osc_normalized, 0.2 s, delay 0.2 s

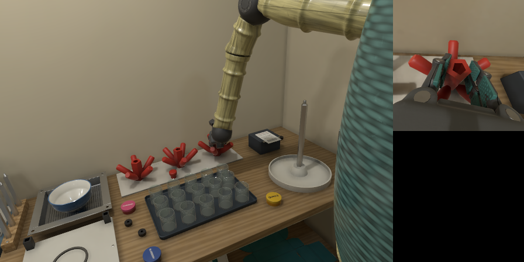R 878 -366 87, 64 -50 -58, -61 -79 0, 42. Camera 72 430 673, 70 -58 -42, -67 -74 -9

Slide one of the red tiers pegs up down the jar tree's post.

[-0.063, -0.024, 0.216, 0.001, -0.001, -0.123, 0.48]
